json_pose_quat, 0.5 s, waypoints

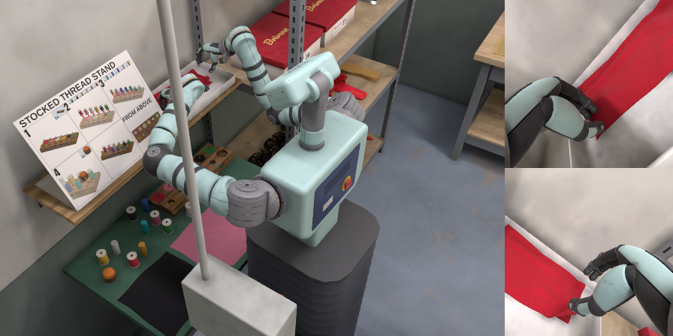R 574 -206 522, 30 14 -94, 95 -2 30, 40, tips 13 13 104, 17 65 105, 3 66 105. L 585 -23 439, 21 0 -98, -98 0 -21, 14, tips 13 -26 104, 18 -53 105, 3 -53 105. Base. Camera -525 885 1544, 45 -55 -71, -79 -62 -2
{"right": {"position": [0.574, -0.206, 0.522], "rotation": [0.059, 0.697, 0.697, 0.158], "gripper": 0.040, "thumb": [0.013, 0.013, 0.104], "index": [0.017, 0.065, 0.105], "middle": [0.003, 0.066, 0.105]}, "left": {"position": [0.585, -0.023, 0.439], "rotation": [0.074, -0.702, 0.704, -0.074], "gripper": 0.014, "thumb": [0.013, -0.026, 0.104], "index": [0.018, -0.053, 0.105], "middle": [0.003, -0.053, 0.105]}, "base": [0.000, 0.000, 0.000]}

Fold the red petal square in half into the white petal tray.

{"right": {"middle": [0.004, 0.065, 0.105]}, "left": {"position": [0.599, -0.022, 0.439], "rotation": [0.073, -0.702, 0.704, -0.073], "index": [0.018, -0.052, 0.105]}}
